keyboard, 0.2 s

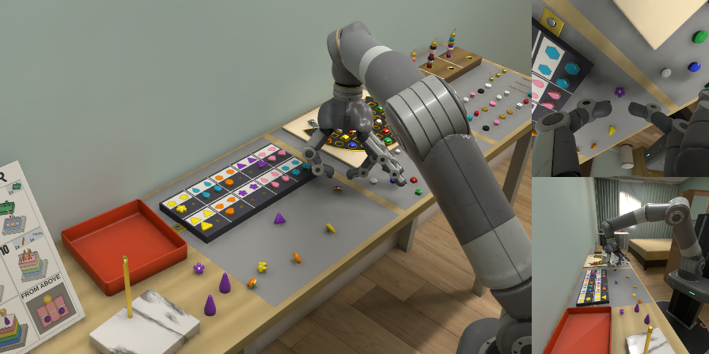R 199 894 1230, 0 98 -21, 100 -2 -8, 25, tips 0 -25 158, 30 125 157, 0 23 160, -30 124 157. Base. Camera 939, 3 59 81, 100 -5 0

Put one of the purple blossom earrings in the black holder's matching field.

> f2
